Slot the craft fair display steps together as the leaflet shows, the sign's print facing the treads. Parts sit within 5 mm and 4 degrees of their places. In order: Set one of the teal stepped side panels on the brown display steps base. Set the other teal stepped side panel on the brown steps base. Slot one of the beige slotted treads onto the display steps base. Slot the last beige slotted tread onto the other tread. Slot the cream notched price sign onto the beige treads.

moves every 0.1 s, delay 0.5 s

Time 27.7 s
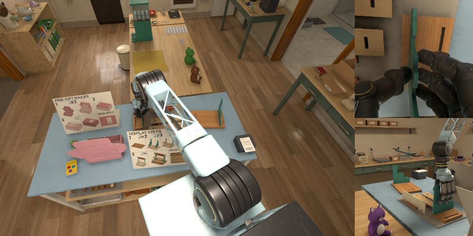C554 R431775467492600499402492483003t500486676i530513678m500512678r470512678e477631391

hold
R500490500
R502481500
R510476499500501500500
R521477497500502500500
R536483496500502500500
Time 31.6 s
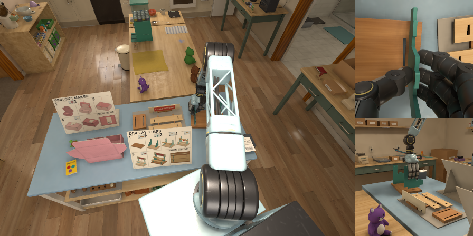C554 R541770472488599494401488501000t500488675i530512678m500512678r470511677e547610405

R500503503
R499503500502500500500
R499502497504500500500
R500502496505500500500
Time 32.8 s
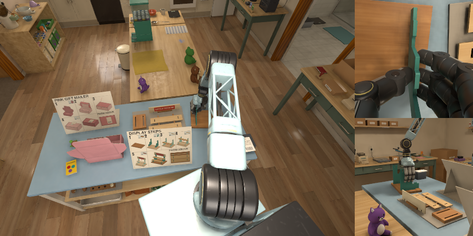C554 R542777475488599500401488500000t500488675i530512678m500512678r470511677e550616405

Rt500505498i500497499m500497499r500497499
Rt500499500i500501500m500501500r500501500
hold
Rt500499500i500501500m500501500r500501500
Ri500501500m500501500r500501500
Rt500497500i500503500m500503500r500503500
Rt500493500i500506500m500506500r500506500
Rt500493500i500505500m500505500r500505500
Rt500495500i500502500m500503500
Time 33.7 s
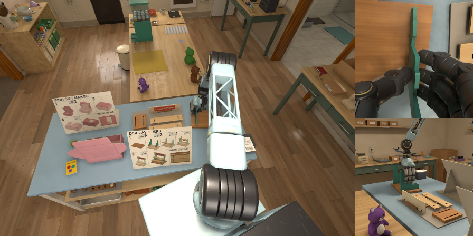C554 R542777475488599500401488500004t500486676i530514678m500513678r470513678e550616405

Rt500498500
hold
hold
R500493495t500496500i500504500m500504500r500504500
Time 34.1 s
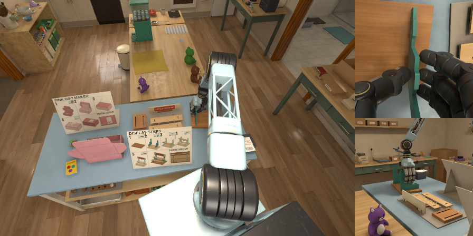C554 R542777475488599500401488500014t500481676i530518678m500518678r470518678e550617405

R500485489t500495500i500505500m500505500r500505500
R500475482
R498471476499501500500t500499500i500501500m500501500r500501500e497460494
R491474477499505500500t500496500i500504500m500503500r500503500
R482482480499510499500t500493500i500507500m500506500r500506500
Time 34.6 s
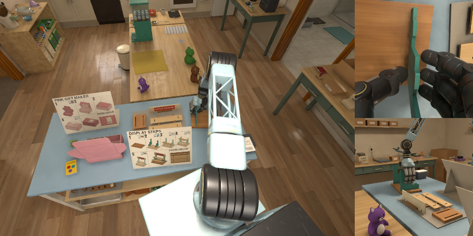C554 R542777474488599500401488500018t500478676i530519678m500520678r470520678e550615405

R476493486499514499500t500490500i500510500m500510500r500510500
R472502491499517499500t500489500i500511500m500511500r500511500
R471506492499518498500t500488500i500511500m500512500r500512500
R471505492499518498500t500490500i500510500m500510500r500510500
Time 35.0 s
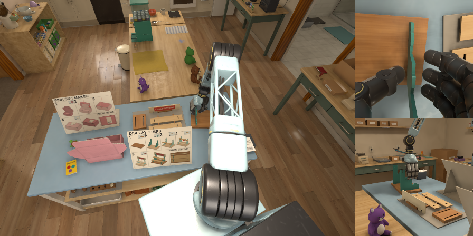C554 R541765466488599501401488504026t500474676i530523678m500524678r470524678e549599403

R470505492500518498500i500506500
R471505493500518498500
R471506492499517499500
R471506493499517499500
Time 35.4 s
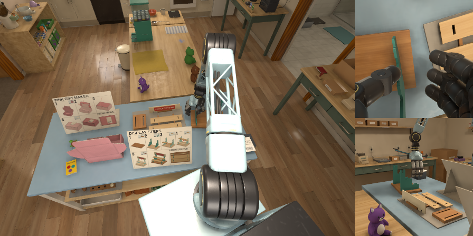C554 R530765461490599503404489528050t500463676i530536678m500536678r470536678e537595402

R472506493499518498500
R472506493500518498500
R471506493500517499500e460506492
R471507493499517499500e460508491
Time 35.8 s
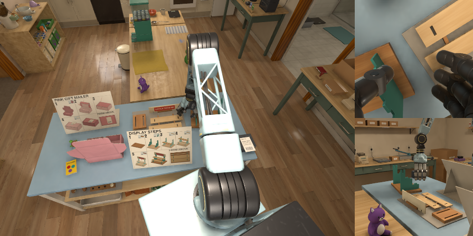C554 R519766458493600504414491550061t500457676i530541678m500542678r470542678e522595402

R471507493499518499500e461509490
R472508493499518499500e465510490
R474508493499516499500
R476508493499515499500
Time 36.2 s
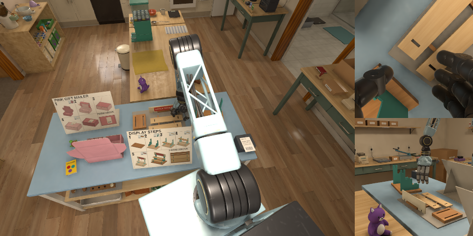C554 R505770454495600505433493574062t500457676i530541678m500542678r470542678e506598399

R477509494499514499500
R476509494499514499500
R478511495500514499500
R480513495500512500500
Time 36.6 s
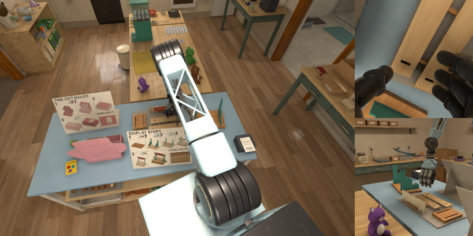C554 R493773451498600504454496589062t500457676i530541678m500542678r470542678e490602395

R486513497500508500500
R492512498500505500500
R496508498
hold
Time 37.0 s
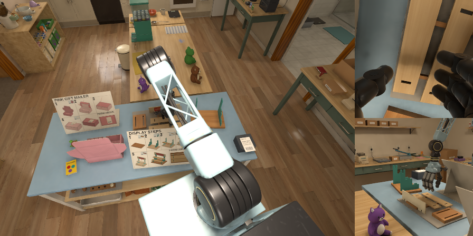C554 R483777449499600502472498596062t500456676i530541678m500542678r470542678e478608390

hold
hold
R501505496499500500500
R502509491
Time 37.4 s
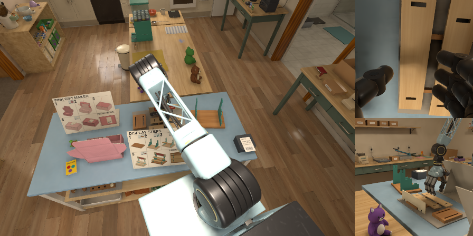C554 R478782448500600502483498599062t500456676i530541678m500542678r470542678e474613389

R503513486499501500500
R503514485499501500500
R502513489
R501509495499500500500
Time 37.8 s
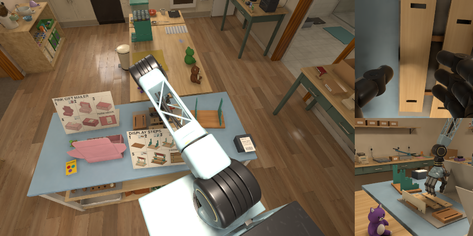C554 R478783447500600502483498599062t500456676i530541678m500542678r470542678e474613389

R500508498
R500507498
R501504495
R501504492e496502498
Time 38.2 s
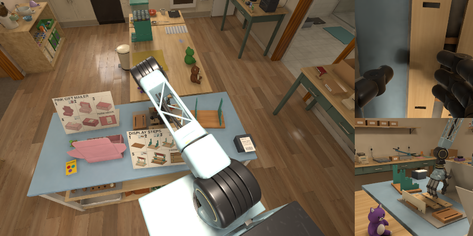C554 R479789441500600501484499599062t500456676i530541678m500542678r470542678e475616390

R502504490e498501499
R502502490e498500499
R502497494e499496499
R500492500m500499501
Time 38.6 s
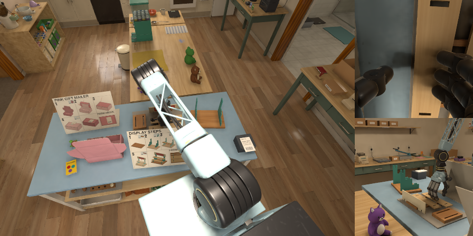C554 R479791441500600500484500599062t500456676i530542678m500542678r470542678e476618390

R498492511500500500500m500499500
R497495519501500500500
R497498518
R498499514501500500500
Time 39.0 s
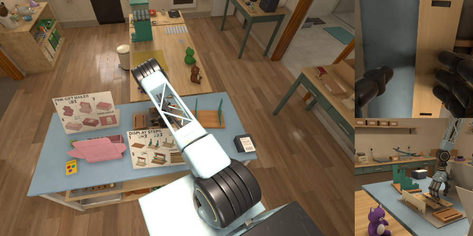C554 R480791437500600501484499599063t500456676i530542678m500543678r470543678e475616390

R499499507
hold
R500500500
hold
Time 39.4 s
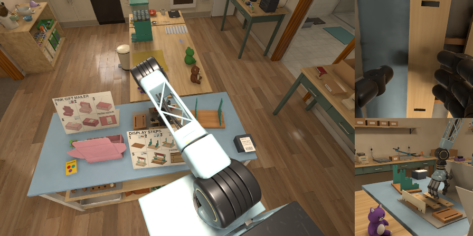C554 R479788443500600501484499599062t500456676i530542678m500542678r470542678e474617389

R500501500
R500507499
R501513498
R501515499
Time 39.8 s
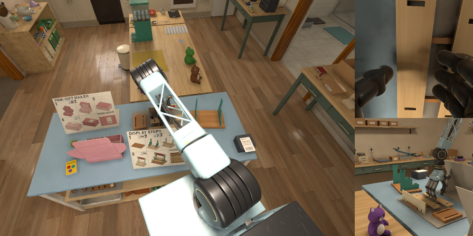C554 R479788445500600502484498599062t500456676i530542678m500542678r470542678e475617389

R500513500
R500508499
hold
hold
Rt500502500i500498500m500498500r500498500
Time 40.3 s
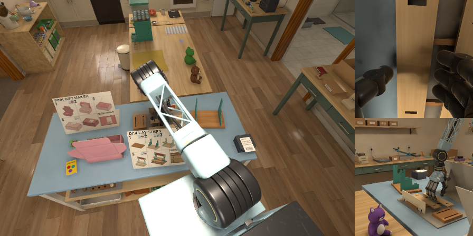C554 R479792445500600502484498599062t500456676i530542678m500542678r470542678e475622390

Rt500505500i500495500m500495500r500495500
hold
R500500500t500505500i500495500m500495500r500495500
Rt500505500i500495500m500495500r500495500
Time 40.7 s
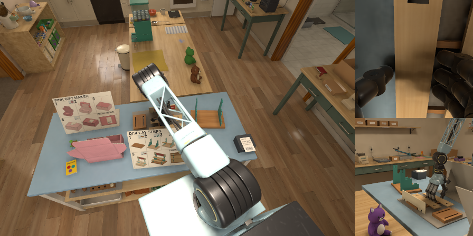C554 R479795445500600502484498599061t500457676i530542678m500541678r470542678e475624390

Rt500500499i500499500m500501500r500495500
Rt500505499i500498500m500498500r500499500
Rt500514497i500494499m500494499r500495499
Rt500523494i500490498m500489498r500491498
Rt500523493i500488497m500488497r500489497
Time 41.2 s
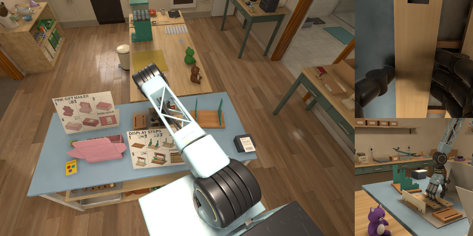C554 R479795445500600502484498599053t500460676i530537678m500537678r470536678e475624390

Rt500523493i500487497m500487497r500487497
hold
Rt500522494
hold
hold
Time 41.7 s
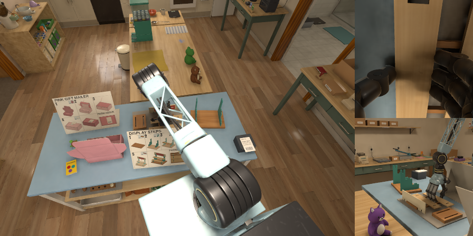C554 R479795445500600502484498599050t500463675i530536678m500536678r470536678e475623390

R500491500
R501480500
R505468500
R513463499e503464498
R528466500500502500500
R542475499499503500500
R551483499499503500500
R553488499499504500500
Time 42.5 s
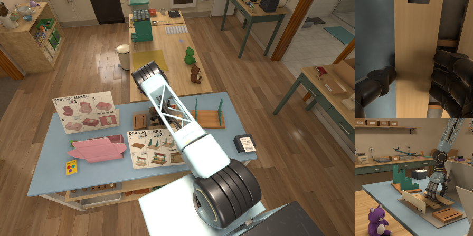C554 R479789445500600502484498599050t500463675i530536678m500536678r470536678e476616390

R553491498500504500500
R554493498500503500500
R554494499499504500500
R554496500499504500500e535497509
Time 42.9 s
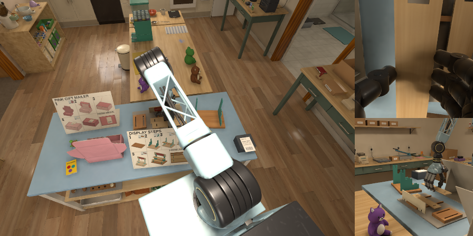C554 R493776445500600503487497599050t500463675i530536678m500536678r470536678e486602393

R553498501500503499500
R553499503500503499500
R552501506500504500500
R548504509500504500500
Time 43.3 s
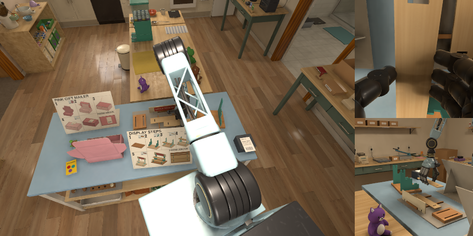C554 R517772444500600503492497600050t500463675i530536678m500536678r470536678e505597399

R540509514
R530512518500502499500
R518512518
R507510514
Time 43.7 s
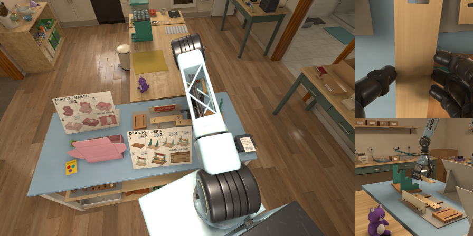C554 R540772445500600502498498600050t500463675i530536678m500536678r470536678e521597402

R502505508
hold
R500499500501500500500
hold
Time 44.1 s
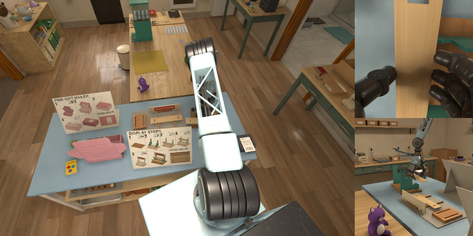C554 R556777452501600502502498600050t500463675i530536678m500536678r470536678e528606404

hold
hold
R508501503
R517502506
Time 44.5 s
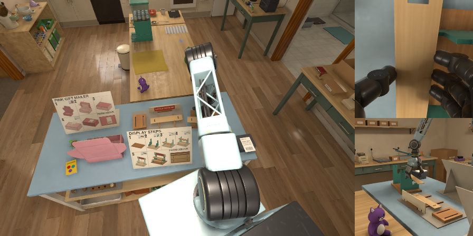C554 R557778455501600502502498600050t500463675i530536678m500536678r470536678e528608405

R523503508
R522504508501500501500e515510502
R514505505e510508501
R507504502e506506501
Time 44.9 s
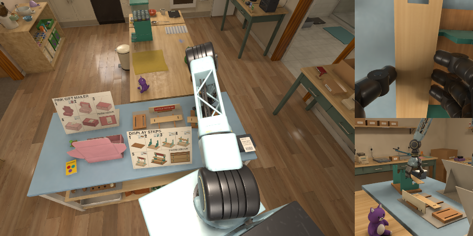C554 R558778455501600502502498600050t500463675i530536678m500536678r470536678e529608405

R502504501e504505501
R500505501
R500506500
R500506500
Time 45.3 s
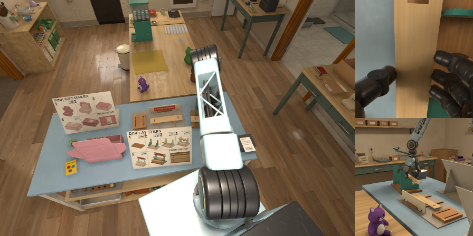C554 R566780458500600503502497600050t500463675i530536678m500536678r470536678e534612405

R500506499
R500507500
R499505500
hold
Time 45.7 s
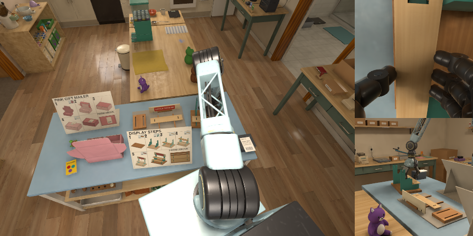C554 R567782459500600503502497600050t500463675i530536678m500536678r470536678e536614406

hold
R500501500
Rt500517496i500490498m500490498r500490498
Rt500506499i500497499m500497499r500497499
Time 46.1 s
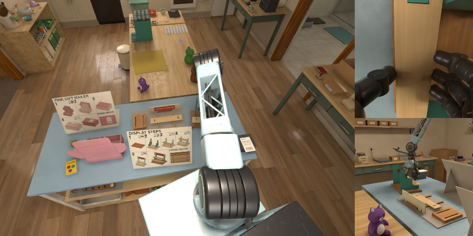C554 R567784459500600503502497600050t500463675i530536678m500536678r470536678e536616406

Rt500499500i500501500m500501500r500501500
hold
Ri500501500m500501500r500501500
Rt500499500i500501500m500501500r500501500
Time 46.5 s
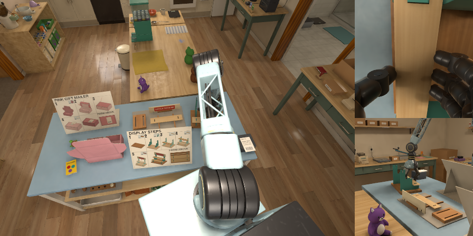C554 R567784459500600503502497600051t500462676i530537678m500537678r470537678e536616406

Rt500497500i500503500m500503500r500503500
Rt500495500i500504500m500504500r500504500
Rt500496500
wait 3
R500490500
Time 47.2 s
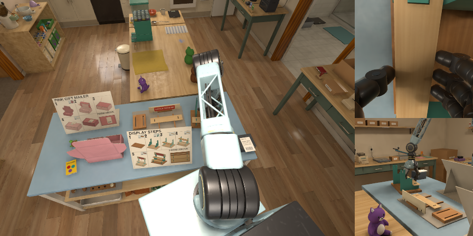C554 R567785458500600503502497600060t500458676i530541678m500541678r470541678e536616406

R499480500
R497468499
R491463496
R474468493499498500500
R457480488499497500500
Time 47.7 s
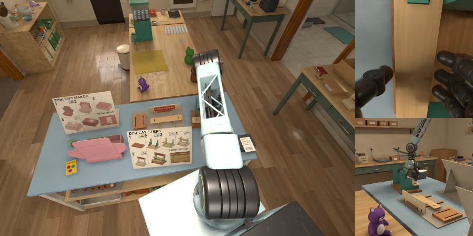C554 R567783458500600503502497600062t500456676i530542678m500542678r470542678e536615406

R448488486499497500500e461482493
R447490487499497499500e459485492
R447493488499497500500e461490492
R447496491499497500500
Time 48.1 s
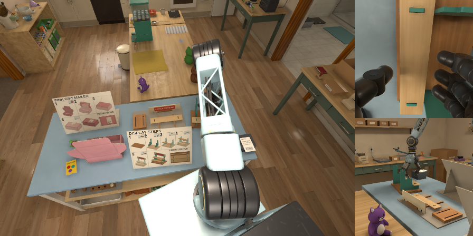C554 R559768456500600504500496600062t500456676i530542678m500542678r470542678e532601404

R446500496499497500500
R445503501500497500500
R446507506500497500500
R448511511499497500500
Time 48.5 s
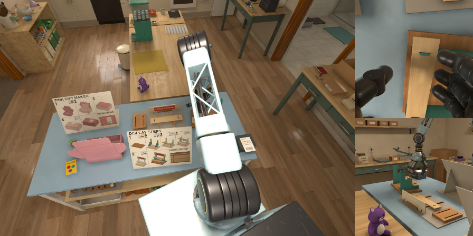C554 R539765451500600503496497600062t500456676i530542678m500542678r470542678e516594400

R450514516499497500500
R452516520500497500500
R454518522501497500500
R455520523e473539493
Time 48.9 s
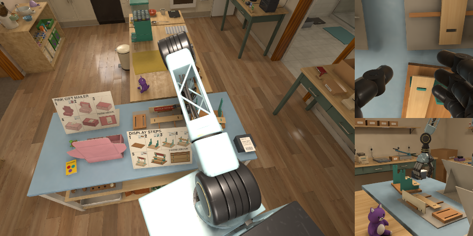C554 R515766451500600503492497600062t500456676i530542678m500542678r470542678e498596397

R459520522501498500500
R464519518501498501500
R476516513501498501500
R487512508
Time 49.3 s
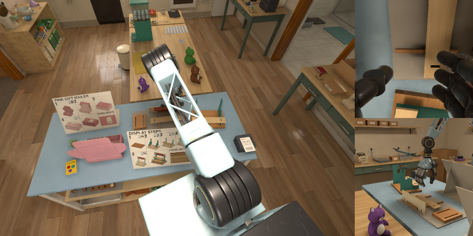C554 R491774461500600502487498599062t500456676i530542678m500542678r470542678e484609394

R494507503
hold
hold
hold
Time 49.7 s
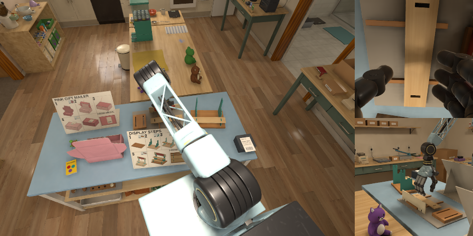C554 R478782467500600501484499599062t500456676i530542678m500542678r470542678e477624391

R501507500
R500515500
R500521499
R500521499500501500500
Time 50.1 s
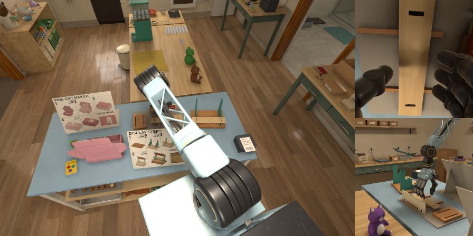C554 R477783468500600502484498599062t500456676i530542678m500542678r470542678e477626391

R501519499
R501514500
R500507501
R500502500
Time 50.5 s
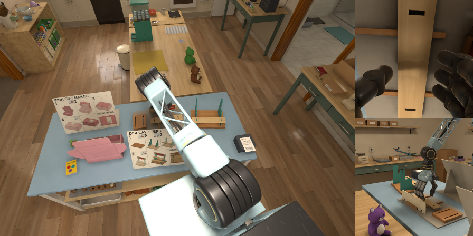C554 R477788468500600502484498599062t500456676i530542678m500542678r470542678e478632391

hold
Rt500501500i500499500m500499500r500499500
Rt500505500i500495500m500495500r500495500
hold
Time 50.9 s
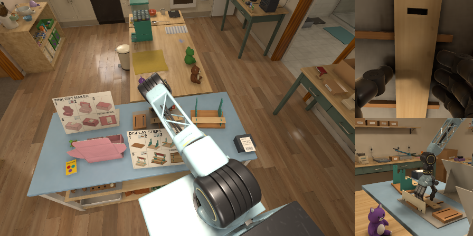C554 R477794468500600502485498599062t500456676i530542678m500542678r470542678e479638391

Rt500505500i500495500m500495500r500495500
Rt500505500i500495500m500495500r500495500
Rt500499500i500495500m500495500r500495500
Rt500504500i500499500m500498500r500499500
Rt500514497i500495499m500495499r500495499
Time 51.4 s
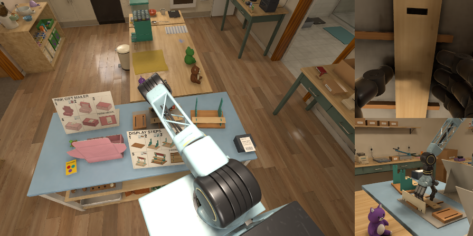C554 R477794468500600502485498599058t500458676i530539678m500539678r470539678e479638391

Rt500523494i500492498m500492498r500492498
Rt500523493i500490497m500490497r500490497
Rt500523493i500487497m500488497r500488497
Rt500522494m500487497r500487497
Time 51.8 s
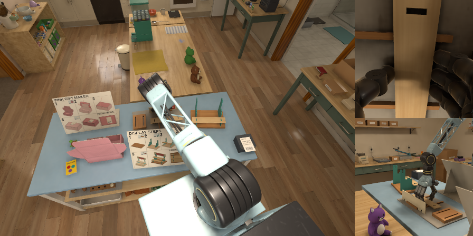C554 R477794468500600502485498599053t500459676i530536678m500535678r470535678e479638391

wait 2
R500491500
R501480500
R503467500
R507460499
R518457498500501500500e500457500
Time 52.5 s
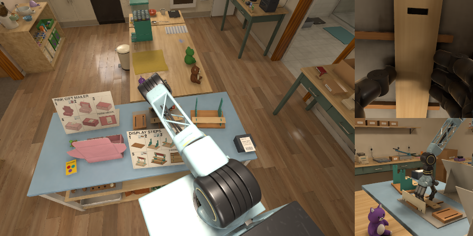C554 R477794468500600502485498599050t500462675i530536678m500536678r470536678e479638391

R531460497499502500500
R540465496499503500500
R545470495499503500500
R547474495499503499500
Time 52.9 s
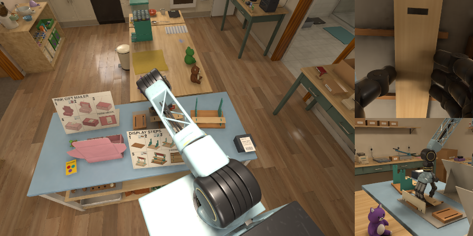C554 R478784468499600502485498599050t500462675i530536678m500536678r470536678e478624392

R548477495499503499500
R550480494499503500500
R551483494500503500500
R552488494500503500500e526486505
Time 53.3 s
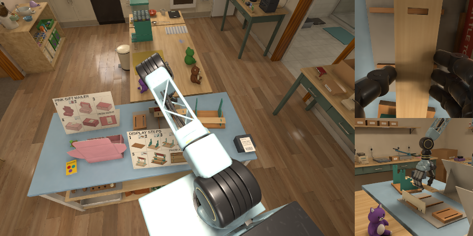C554 R492769466499600503488497599050t500462675i530536678m500536678r470536678e485607394

R552492494499503499500e527492506
R552496494499503499500e532494507
R553500496500503500500e534498508
R553506499500503500500e534506509
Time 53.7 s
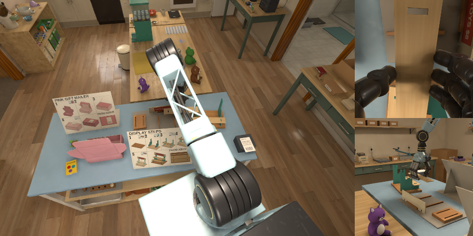C554 R513759464500600502493498600050t500462675i530536678m500536678r470536678e498596396

R548510505500503499500
R537515513499503499500
R525518519
R514516519
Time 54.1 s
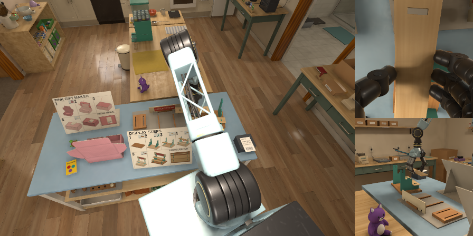C554 R536756461500600502497498600050t500462675i530536678m500536678r470536678e511592399

R504512515501500500500
R500506508
hold
hold
